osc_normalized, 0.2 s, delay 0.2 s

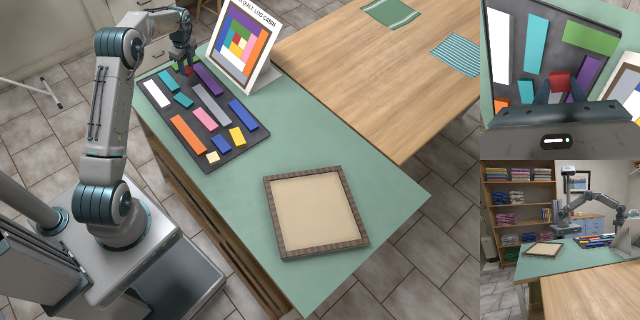R 615 346 81, 1 0 -100, 98 19 1, 39. Base. Camera 64 -461 973, 38 35 -86, 69 -73 1

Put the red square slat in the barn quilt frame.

[-0.011, -0.095, 0.017, 0.000, 0.000, 0.000, 0.36, 0.000, 0.000, 0.000]
